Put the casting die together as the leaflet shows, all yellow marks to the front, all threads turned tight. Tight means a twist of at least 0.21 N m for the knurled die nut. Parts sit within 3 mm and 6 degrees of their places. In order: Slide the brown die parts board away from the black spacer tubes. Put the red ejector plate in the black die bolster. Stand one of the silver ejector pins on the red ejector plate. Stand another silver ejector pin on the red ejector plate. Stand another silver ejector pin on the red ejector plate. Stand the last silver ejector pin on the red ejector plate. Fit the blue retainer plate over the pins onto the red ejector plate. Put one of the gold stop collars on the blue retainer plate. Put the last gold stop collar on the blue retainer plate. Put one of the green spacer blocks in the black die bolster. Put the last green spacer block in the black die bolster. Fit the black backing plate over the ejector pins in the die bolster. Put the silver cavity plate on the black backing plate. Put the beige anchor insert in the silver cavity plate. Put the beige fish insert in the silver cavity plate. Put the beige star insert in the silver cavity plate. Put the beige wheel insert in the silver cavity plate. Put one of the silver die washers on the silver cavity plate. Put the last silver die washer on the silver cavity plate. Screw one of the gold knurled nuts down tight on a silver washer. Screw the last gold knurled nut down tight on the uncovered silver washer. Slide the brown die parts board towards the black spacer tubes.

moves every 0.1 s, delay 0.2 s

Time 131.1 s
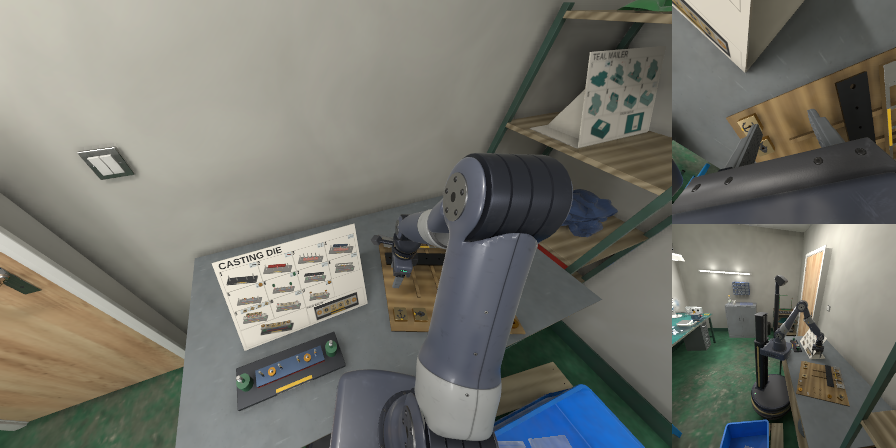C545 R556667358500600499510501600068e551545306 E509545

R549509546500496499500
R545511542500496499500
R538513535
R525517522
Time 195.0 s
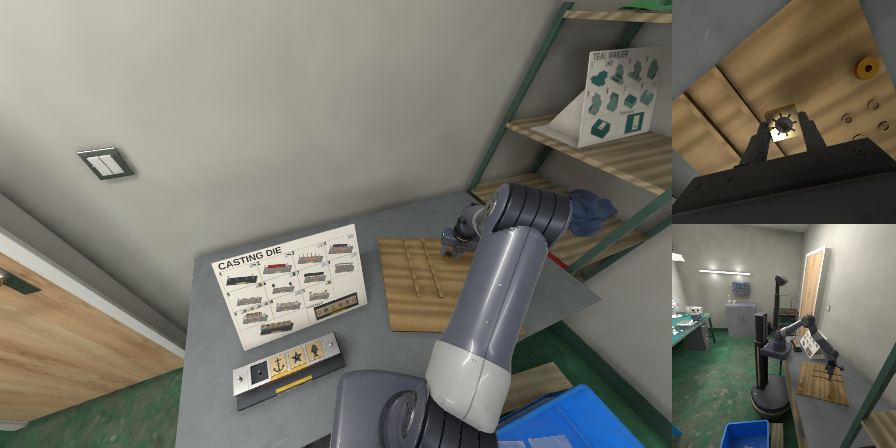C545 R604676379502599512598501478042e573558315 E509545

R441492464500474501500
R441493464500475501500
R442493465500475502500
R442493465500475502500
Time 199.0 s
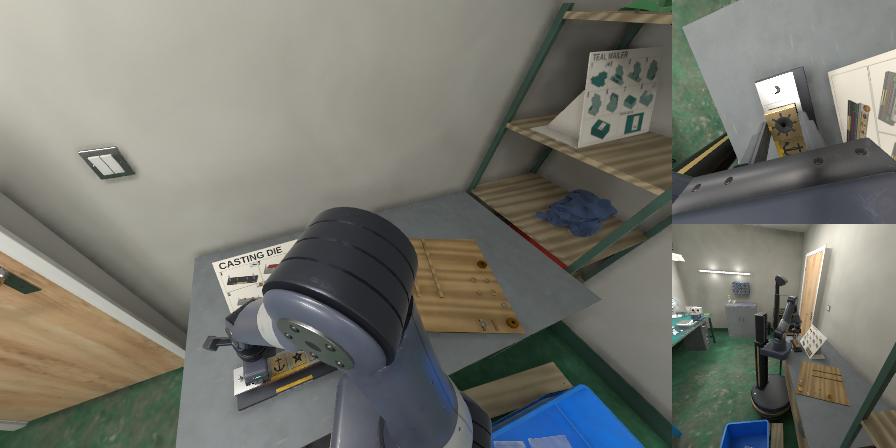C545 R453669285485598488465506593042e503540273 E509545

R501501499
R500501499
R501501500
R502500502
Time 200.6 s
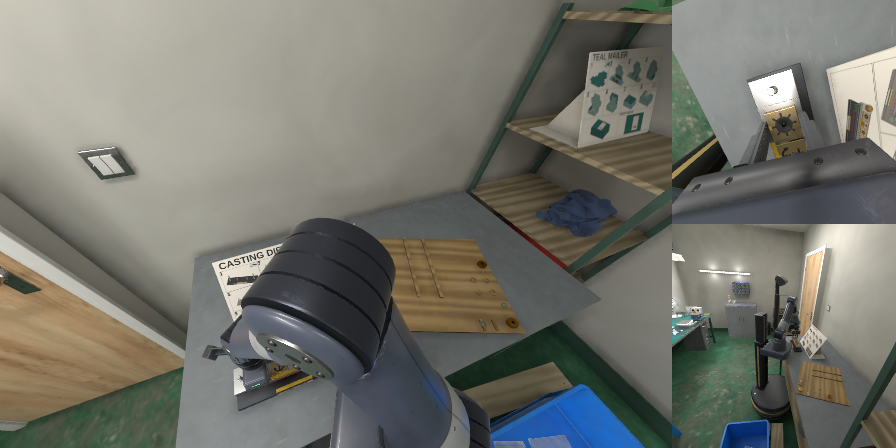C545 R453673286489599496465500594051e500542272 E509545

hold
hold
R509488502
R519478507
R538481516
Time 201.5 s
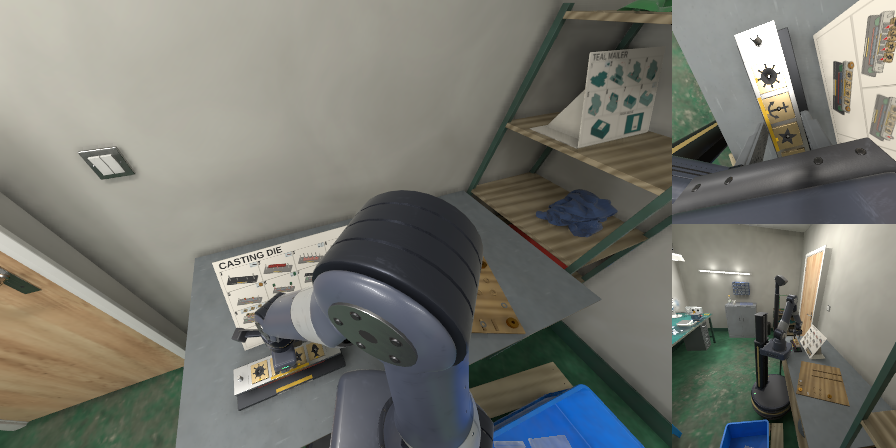C545 R474666295489599496465500594050e516535273 E509545

R564501525
R564502524501500498500
R564502524501500498500
R564502523
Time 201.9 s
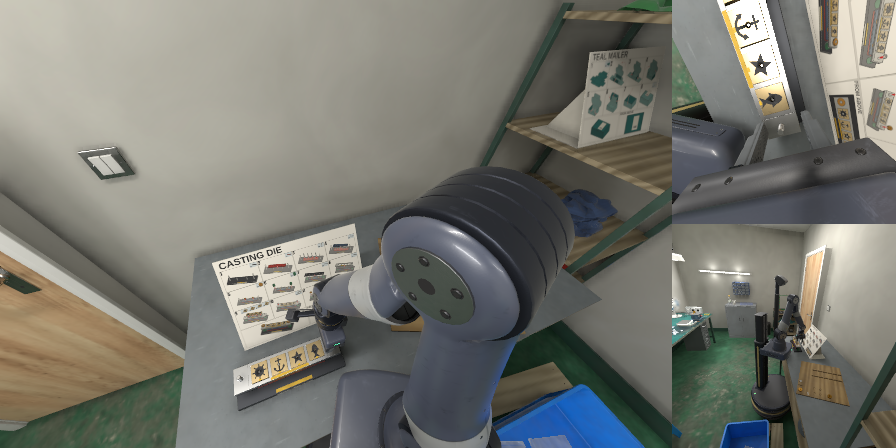C545 R501667306490599496465500594050e528533277 E509545

R565502521501500498500
R566502521502500497500
R566502520
R567501519501499498500
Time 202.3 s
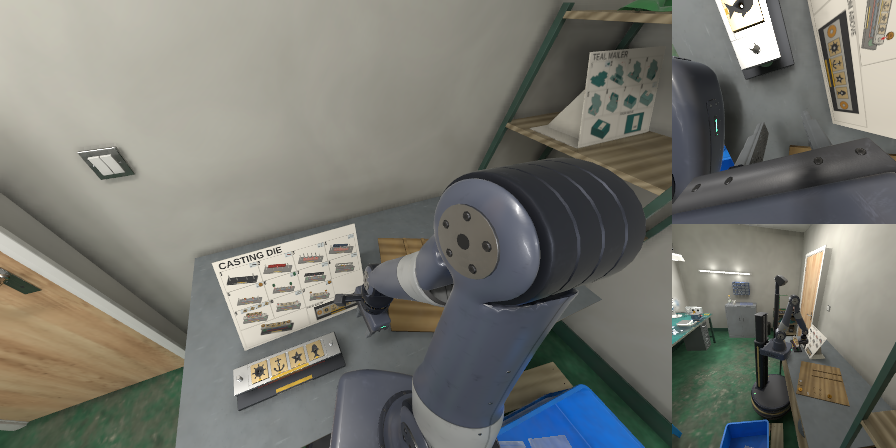C545 R529667315492600497465500594050e540532282 E509545

R566501518
R566502517501499497500
R567502517
R567502516500500497500
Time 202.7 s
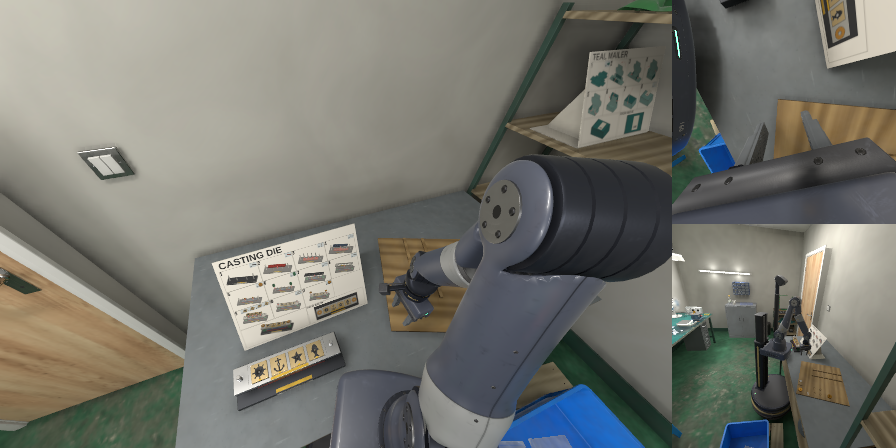C545 R557668323493600498464499593050e552534287 E509545

R567502515
R567501514501500498500
R566501512501499498500
R566502511
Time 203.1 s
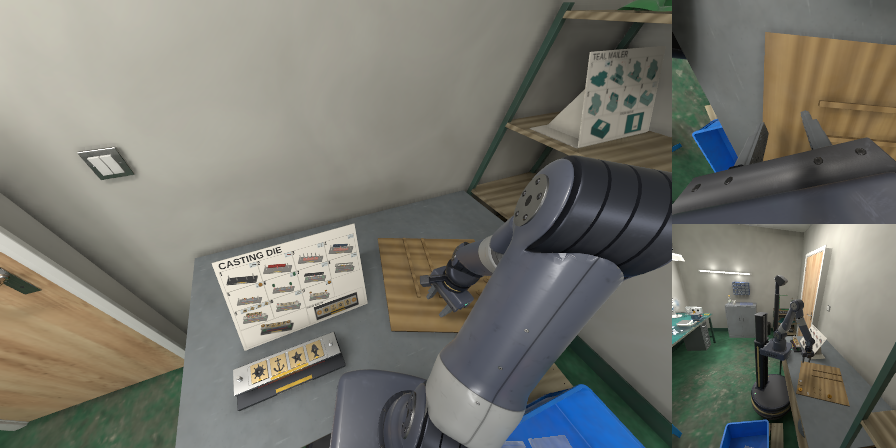C545 R586669330495600499464500593050e566539291 E509545

R567502511500500498500
R567501510501500497500
R568502510
R568503509
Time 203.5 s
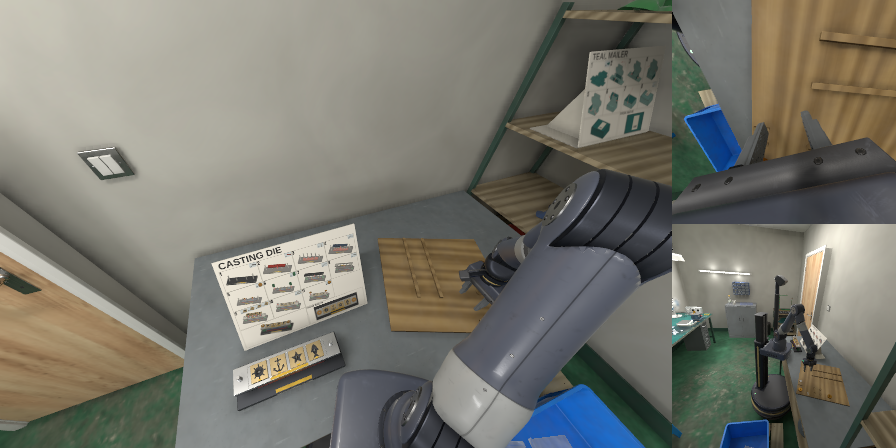C545 R614670334497600499463500593050e580546295 E509545

R565505507500499498500
R558512506
R546519505
R526521503
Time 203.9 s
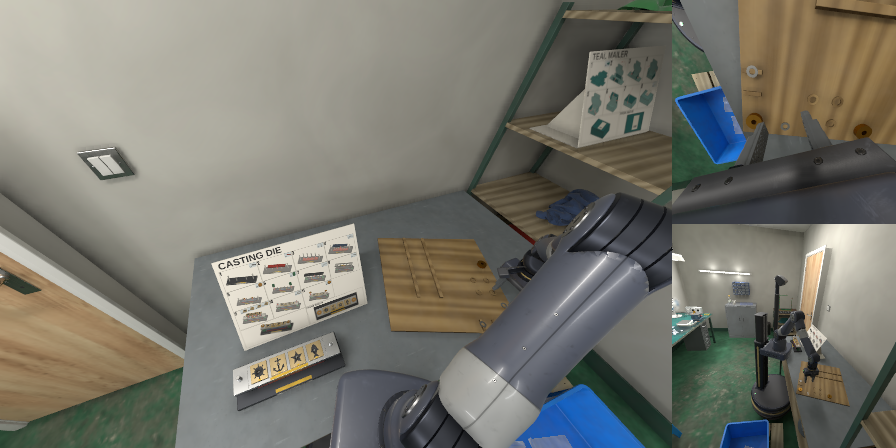C545 R642673338499600499462500593050e595557298 E509545

R509519501
R500511501
R499504500
hold
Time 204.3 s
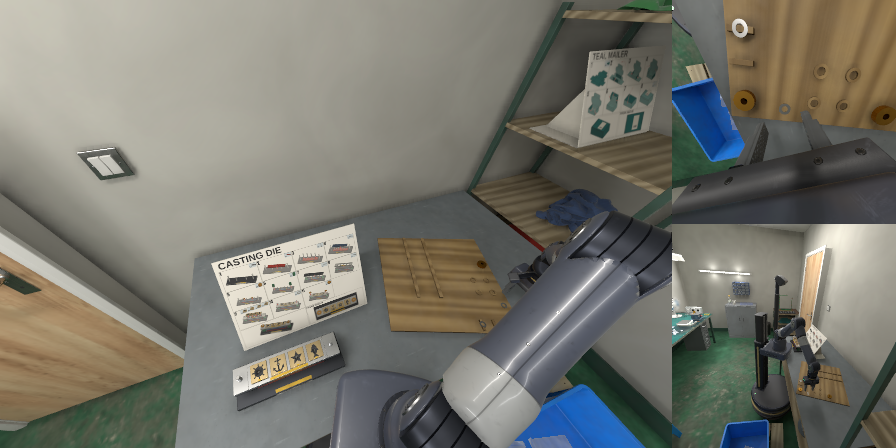C545 R649680339499600499462500593050e601565300 E509545

hold
hold
hold
R498499499
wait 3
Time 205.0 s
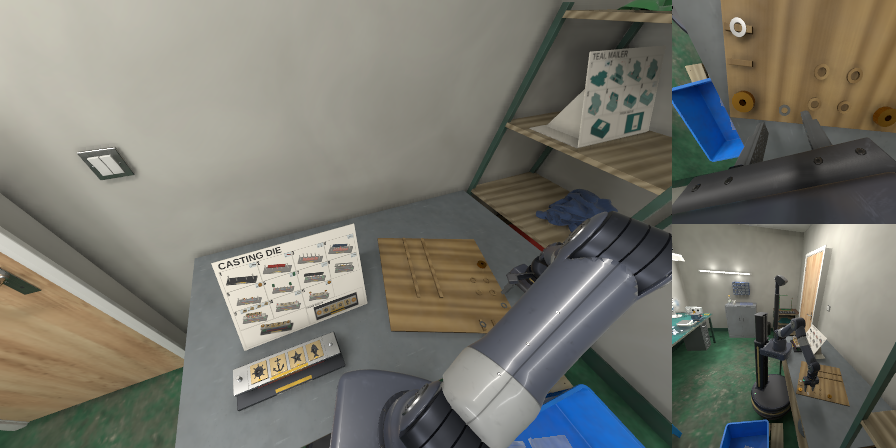C545 R649681339499600499462500593050e600564300 E509545

R498515500501501500482
R497529500501501499500
R498526500
R499513500
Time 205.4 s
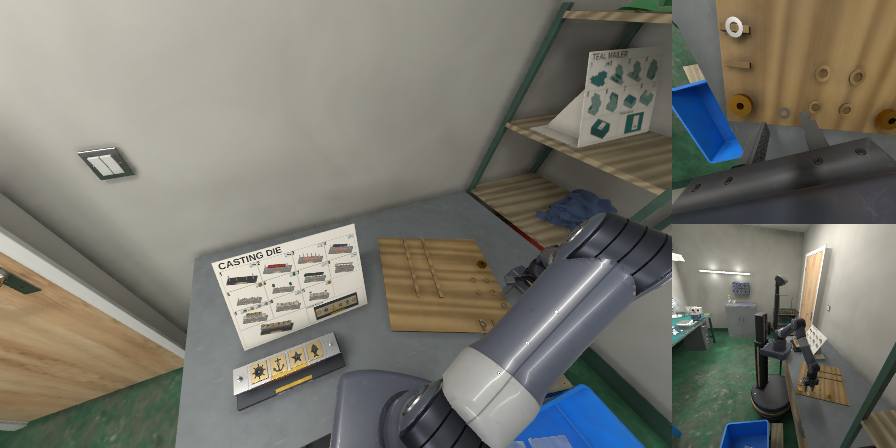C545 R648687339500600500463500593036e602568302 E509545

R499505499
R499501499
hold
hold
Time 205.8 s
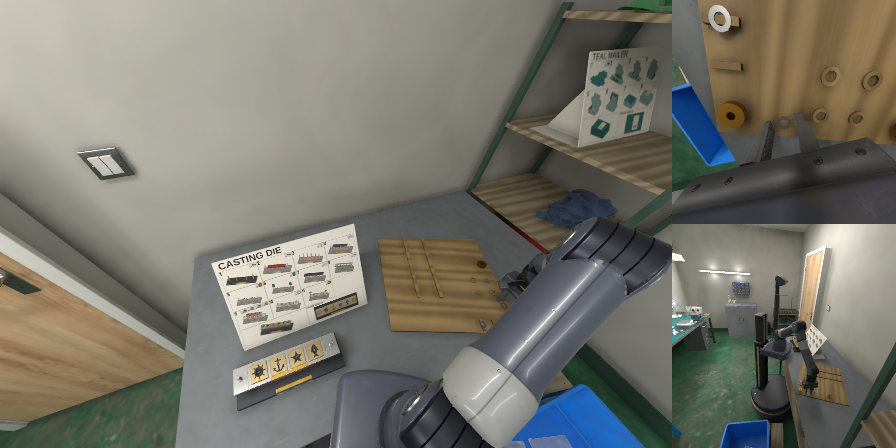C545 R648690339500600500463500593032e603570303 E509545

R499501499500500500497
hold
R499501500500500500497
R499501500500500500497
R499501500500500500497
R499501499500500500497
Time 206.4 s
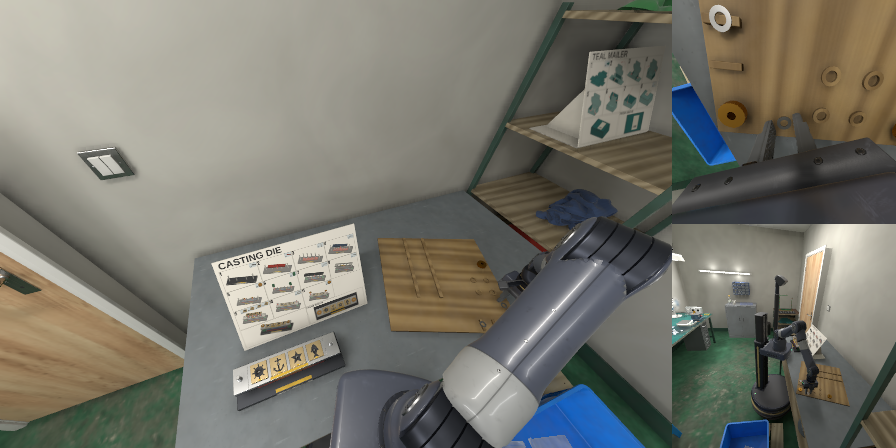C545 R648690339501600500463500593026e603570303 E509545

R500501499500500500497
R500501499500500500497
R499501499500500500497
R499501500500500500497
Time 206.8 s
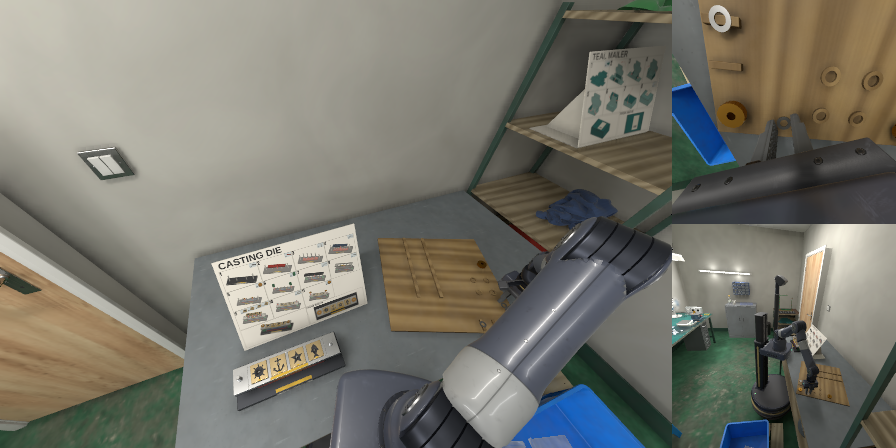C545 R648690339500600500463500593020e603570303 E509545

R499501500500500500497
hold
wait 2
R491487498
R480474497
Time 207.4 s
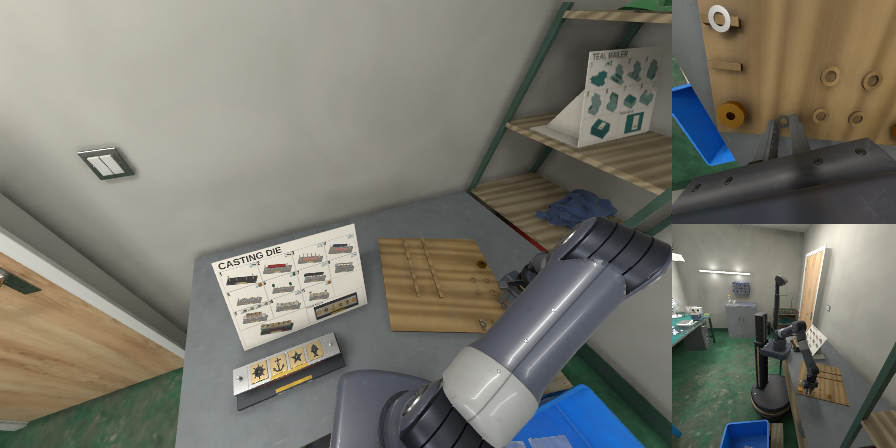C545 R648690339500600500463500593018e603570303 E509545

R461474495
R444483492
R436488491501500499500
R434490490
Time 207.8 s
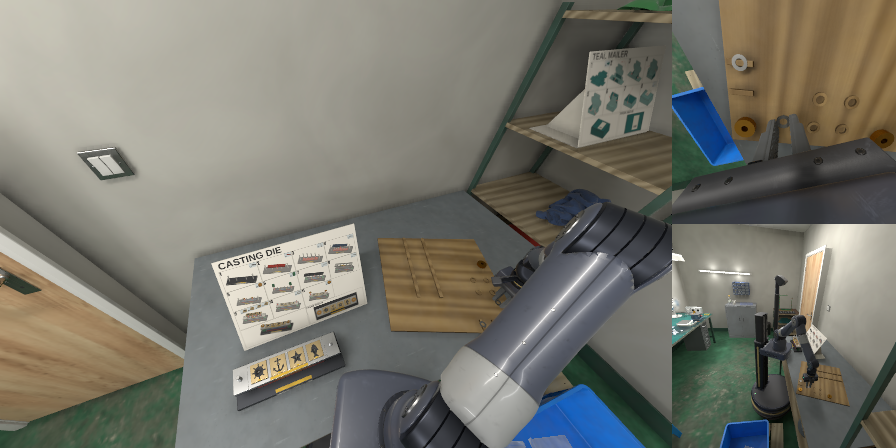C545 R632681337501600500463500593018e592557300 E509545

R435491490500500499500
R435491490500500499500
R436492489501500499500
R437492488501501499500
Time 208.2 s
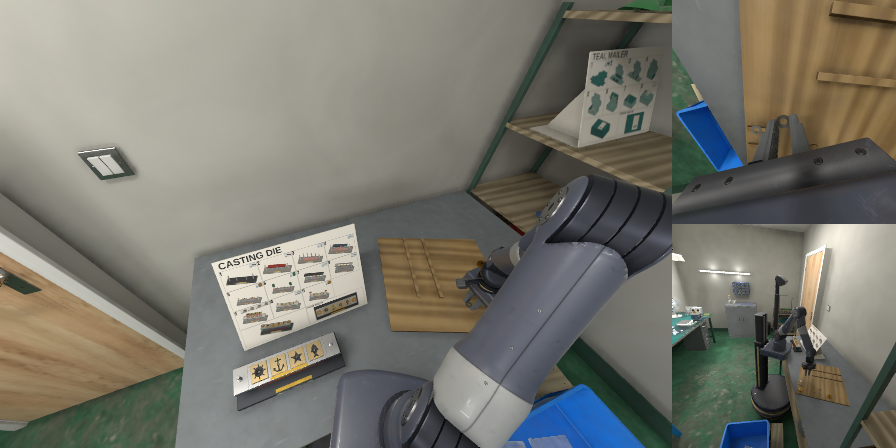C545 R604677333503600501463500593018e576546298 E509545

R436491487
R435491487500500499500
R437491487501500499500
R436491485501500499500
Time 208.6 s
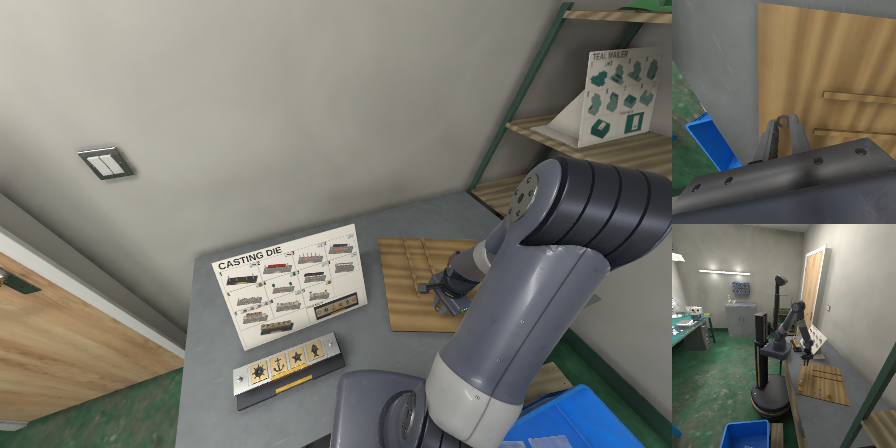C545 R576673327506600502464500593018e559538293 E509545

R437491485
R437492484500501499500
R437492483
R436491483501500500500
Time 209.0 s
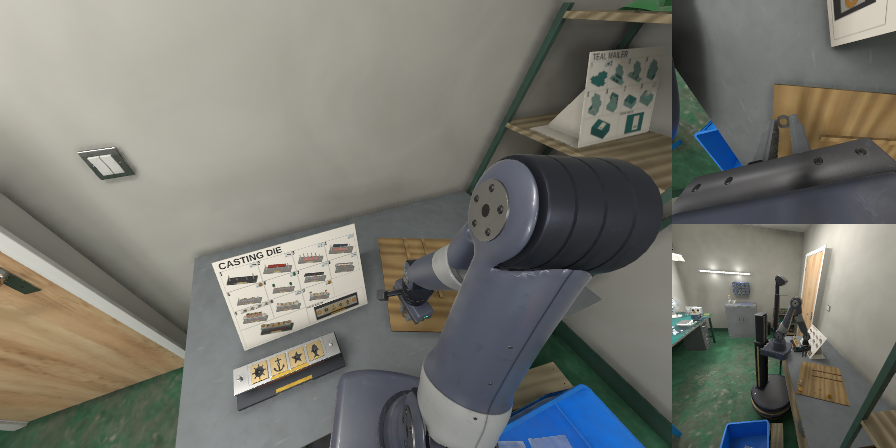C545 R548670320509600503464500593018e544534285 E509545

R436491482501500500500
R437491481500500499500
R437491481
R438491480500501500500
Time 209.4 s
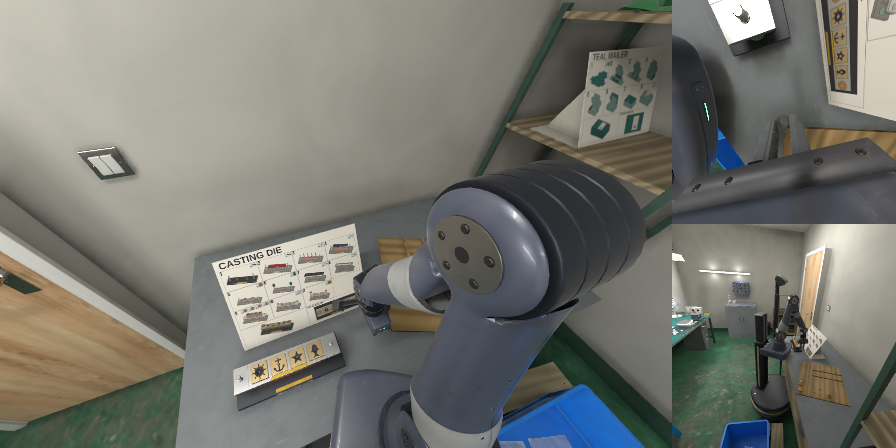C545 R521666312511599505464500593018e532532277 E509545

R436491478500501499500
R436491478
R437491478500500500500
R438491477500500499500
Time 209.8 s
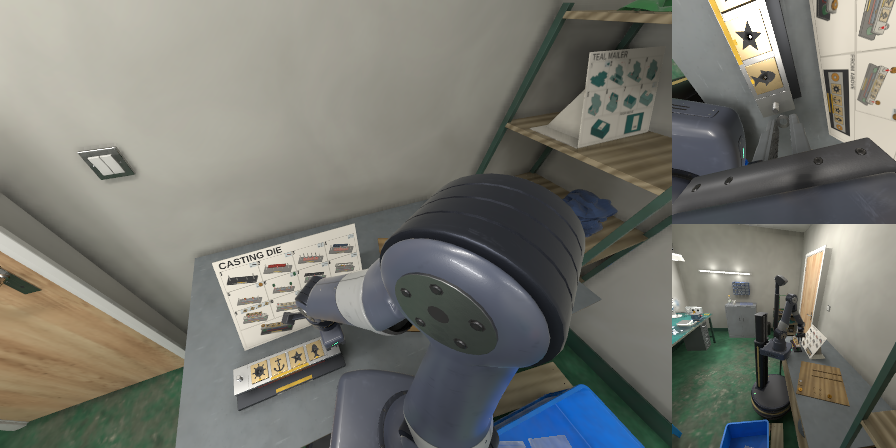C545 R494662303513599505465500594018e522533272 E509545

R438491476
R438491475500501499500
R440492475
R440495475500500500500
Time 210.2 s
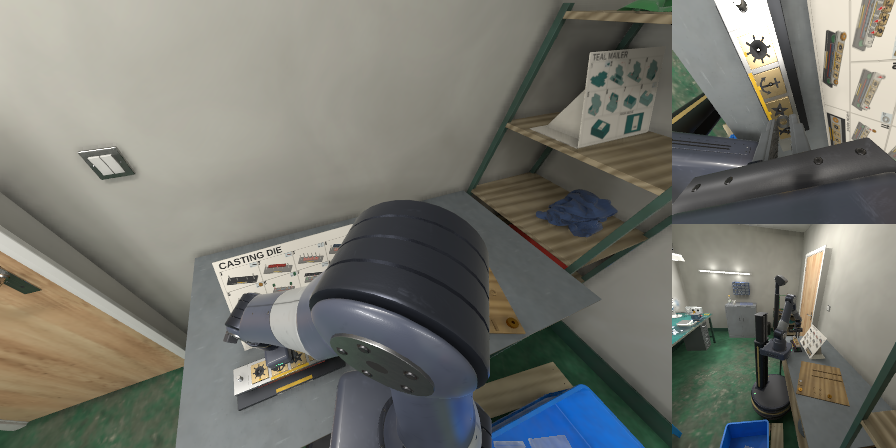C545 R467658292516599506466500594018e509536268 E509545

R447503478
R456512481499500500500
R474518489
R491518497
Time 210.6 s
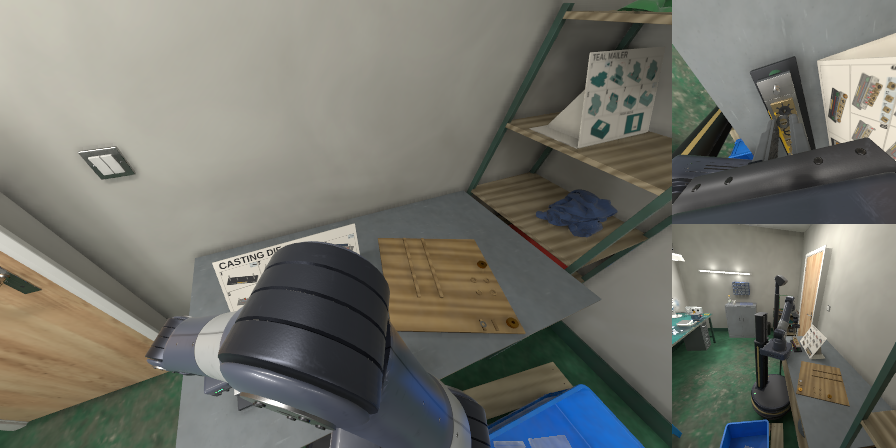C545 R444660282517598506466500594018e495544265 E509545

R499512501
R501506501
hold
R501500500
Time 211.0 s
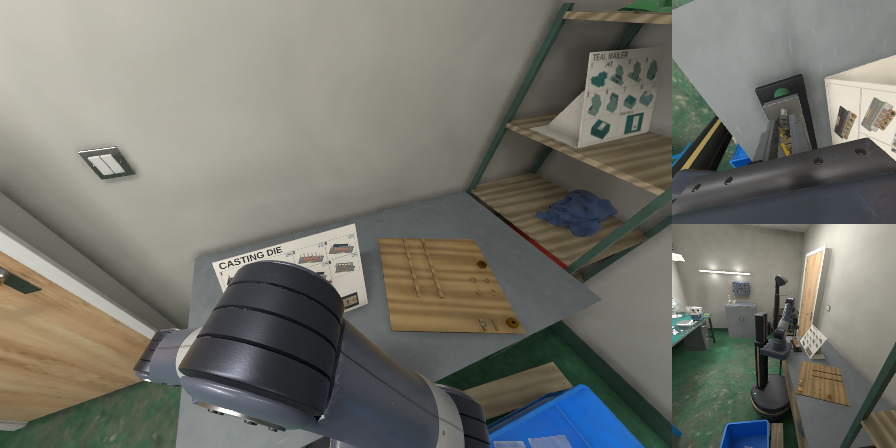C545 R442665281517598506466500594018e490547265 E509545

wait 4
R502500501
hold
hold
hold
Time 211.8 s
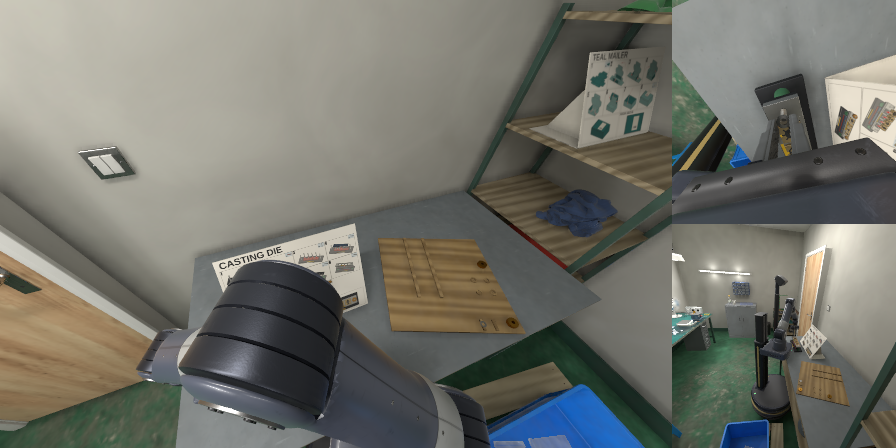C545 R442666282517598506466500594018e490547265 E509545

R501502500
R502505500501500501500
R502505501
R501503500500500500500
R501501500
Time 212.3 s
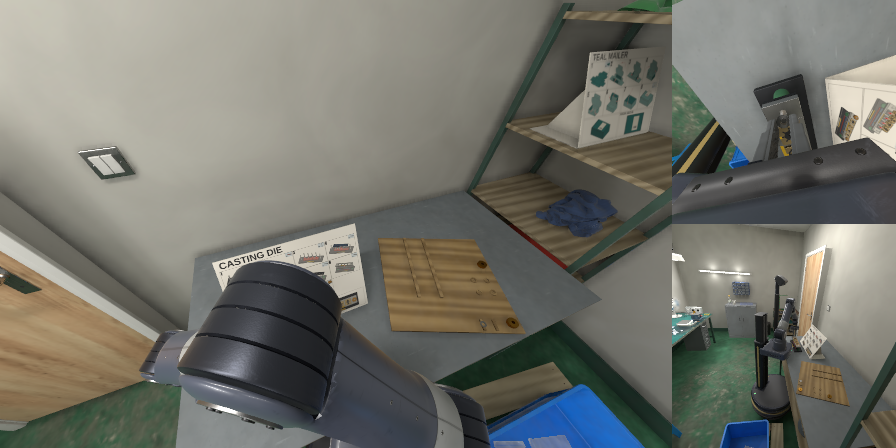C545 R442667282516599507466499594018e490547265 E509545

R502500500
R503501501499500502500
R502501501499500505500
R501502500497500509500
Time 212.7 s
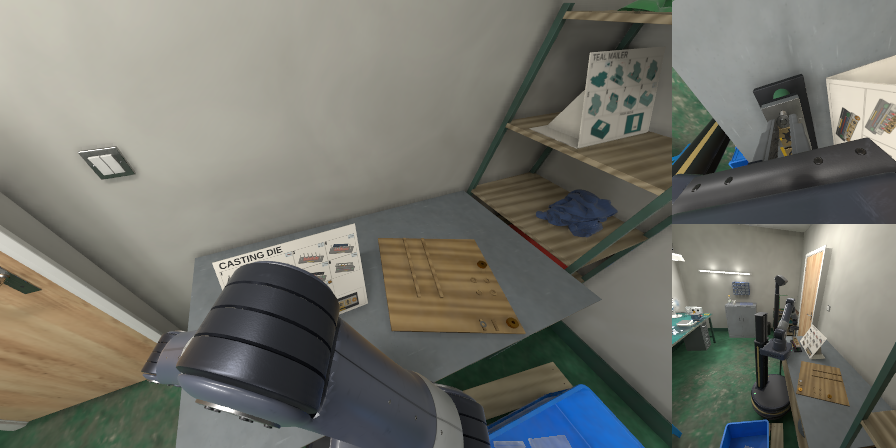C545 R443668282515599506466500594018e490547266 E509545

R501503500495500512500
R501501501497500508500
hold
hold
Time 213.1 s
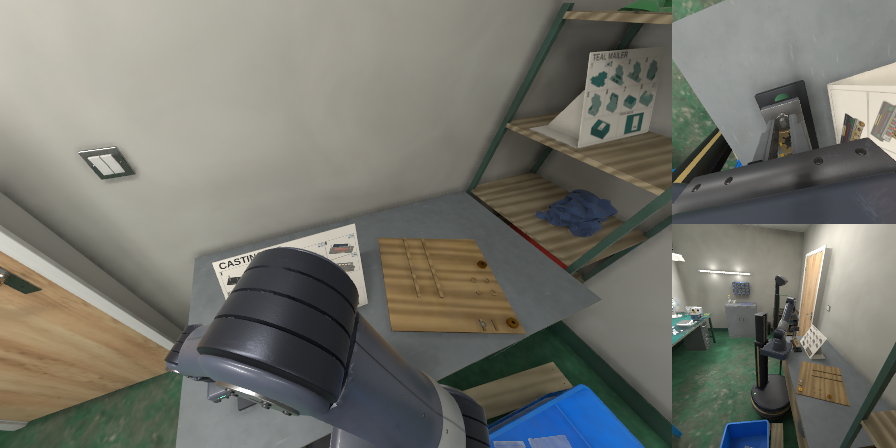C545 R443669282502600501466500594018e494545267 E509545

R500505500500500501500
R501509500500500502500
R501509500
R501507500
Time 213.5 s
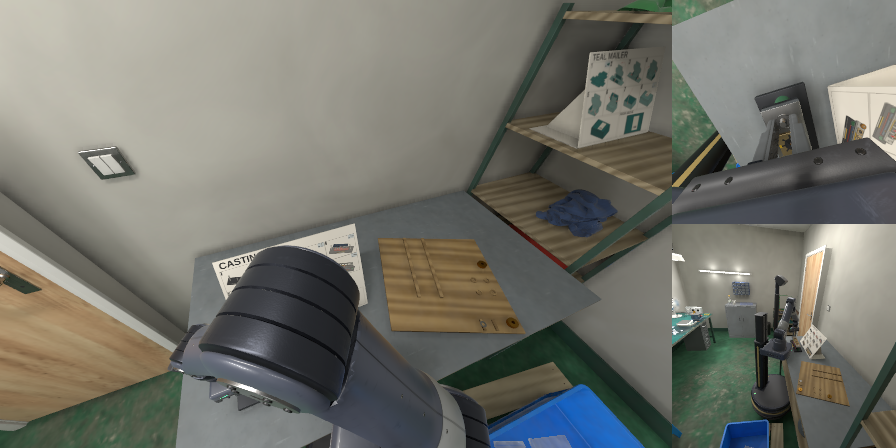C545 R443671282500600501466499594018e493546268 E509545

hold
hold
R501500500499500500510
hold
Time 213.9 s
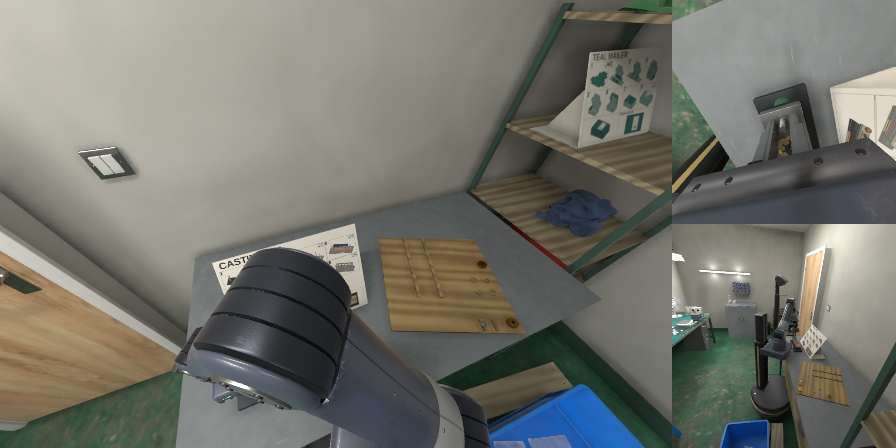C545 R443673282500600501466499594018e492546268 E509545

hold
hold
hold
hold
R506484502
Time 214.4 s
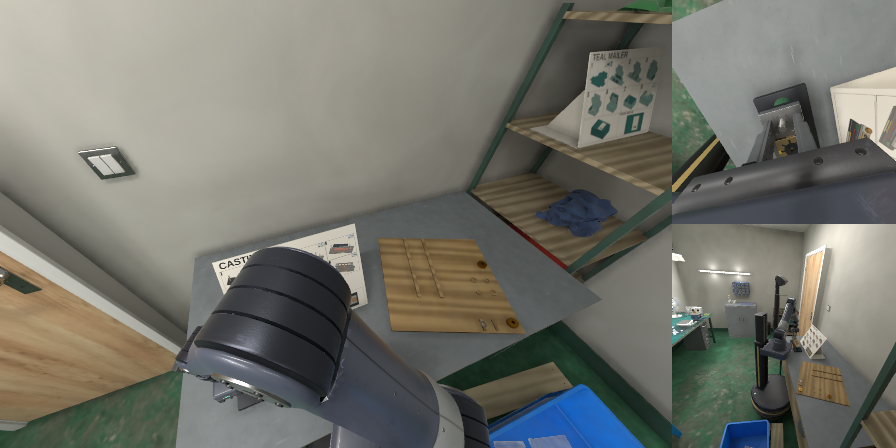C545 R443673282500600500466500594028e492547268 E509545

R514469505500501501500
R533473513500504501500
R551486520500508500500
R560495524500514499500
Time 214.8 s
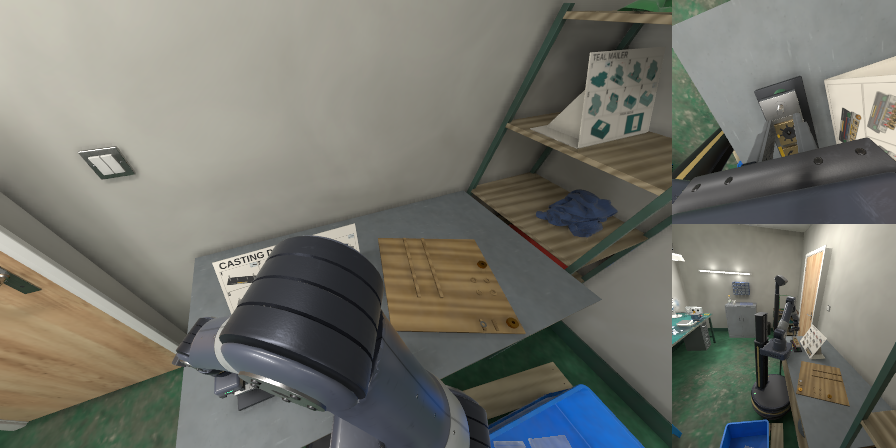C545 R450664285499600500468500595028e502540268 E509545

R562500524500518499500
R562502523501520500500
R563502522501521500500
R564503522500521499500
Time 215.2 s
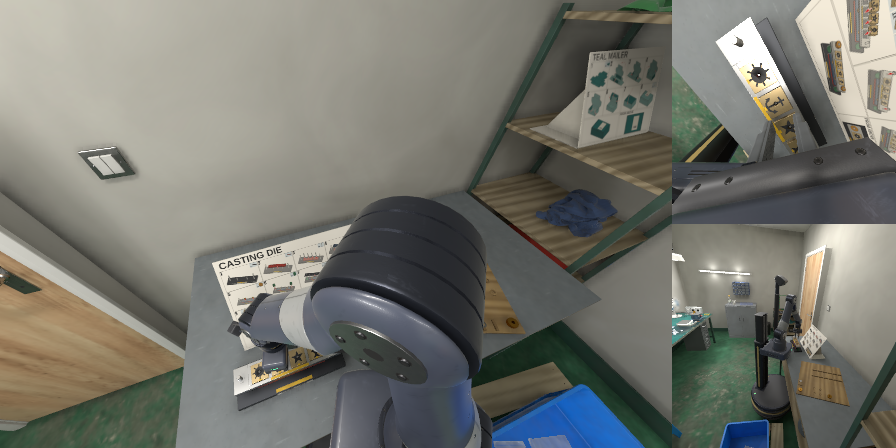C545 R476663295499600500493500600028e516534271 E509545

R564503521500521499500
R564503520500520499500
R565503519501520499500
R564502517501520499500
